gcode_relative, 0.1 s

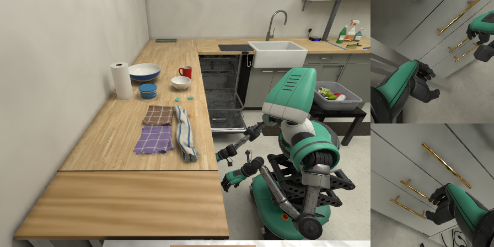R 626 -29 548, 32 1 -95, 95 2 32, 25, tips 15 27 124, 21 68 126, 4 67 125, -12 68 121, -27 70 109. L 503 189 654, 0 0 -100, -100 -1 0, 36, tips 15 -21 124, 21 -72 125, 4 -72 125, -13 -73 122, -27 -75 109. Base. Camera 729 888 1557, 3 -82 -57, -100 -2 -1

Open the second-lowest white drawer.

T1 G91 G1 X0.0 Y0.0 Z0.0 A0.0 B0.0 C0.0 S26.2
T2 G91 G1 X0.0 Y0.0 Z0.0 A0.0 B0.0 C0.0 S36.2
